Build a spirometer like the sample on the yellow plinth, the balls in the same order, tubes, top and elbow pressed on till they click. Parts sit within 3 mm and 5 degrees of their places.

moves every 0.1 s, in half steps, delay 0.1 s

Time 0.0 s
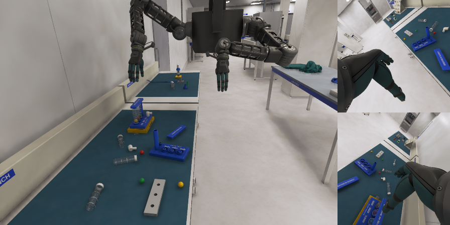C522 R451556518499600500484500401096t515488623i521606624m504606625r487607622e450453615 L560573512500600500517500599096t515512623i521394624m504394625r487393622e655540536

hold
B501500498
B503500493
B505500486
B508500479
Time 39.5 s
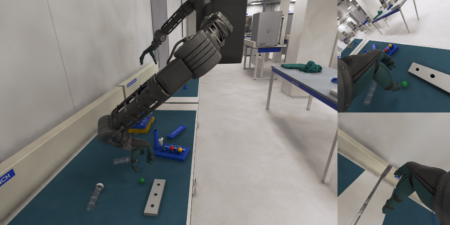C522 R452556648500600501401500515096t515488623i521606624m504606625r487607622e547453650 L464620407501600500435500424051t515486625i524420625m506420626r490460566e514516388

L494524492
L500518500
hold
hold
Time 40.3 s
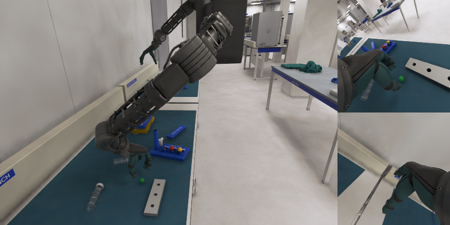C522 R452556648500600501401500515096t515488623i521606624m504606625r487607622e547453650 L462625405501600499436500423046t515484625i524422625m506423626r490460566e511519390

L497536499502500499500t500496500i500505500m500506500
L502534499t500496500i500505500m500506500
L500528500t500496500i500505500m500506500
L500522500t500495500i500505500m500506500
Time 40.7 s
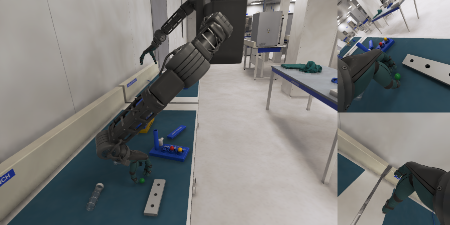C522 R452556648500600501401500515096t515488623i521606624m504606625r487607622e548453650 L462632405501600500436501424034t515479625i524429625m506430626r490460566e507523392

L500516500t500495500i500505500m500506500
L500508500t500495500i500505500m500506500
Lt500495500i500505500m500506500
L500500500t500495500i500505500m500506500
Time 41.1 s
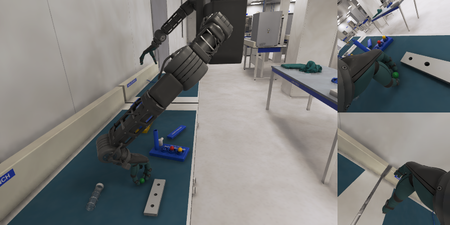C522 R452556648500600501401500515096t515488623i521606624m504606625r487607622e548453650 L462635405501600500436501424021t515473625i524435625m506438626r490460566e506526394

Lt500495500i500505500m500506500
Lt500499499i499505500m500501499
Li499506500
Lt500493498i499502499m500504498
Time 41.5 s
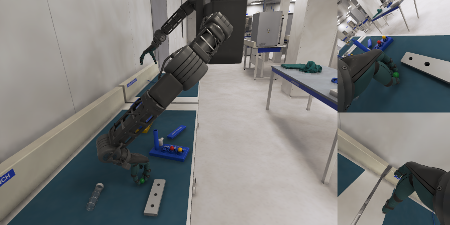C522 R452556648500600501401500515096t515488623i521606624m504606625r487607622e548453650 L462634405501600500436501424016t515472625i524440626m506441626r490460566e506526394

L500498500t501487497i499503498m500506498r500499498
L500488500t501485497i499503498m500507498r500500497
L502476503t501487497i499505498r500500497
L511470524r500500497
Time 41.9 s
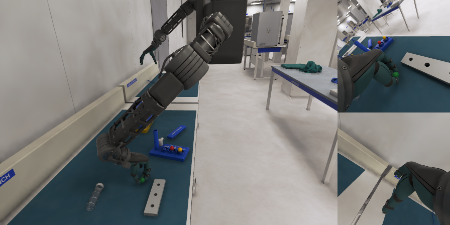C522 R452556648500600501401500515096t515488623i521606624m504606625r487607622e548453650 L462633405501600500436501423014t516469624i524439625m506442626r490460563e507525393

L522472548501504502500r500500497
L535474578504510507500
L545472595509516511500t500488497r500499497
L550472604512520511500i499506498
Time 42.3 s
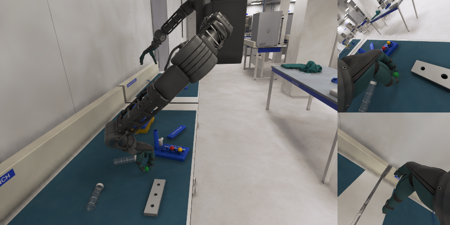C522 R452556648500600501401500515096t515488623i521606624m504606625r487607622e548453650 L468627417498600502432500427013t516469625i524440625m506442626r490460560e512519389

L549474605512520511500t500486496i499507498m499508497r500499497
L546476601514518510500t501484495m499509496
L544478591513516508500i499507498r500499498
L535484573510514508500
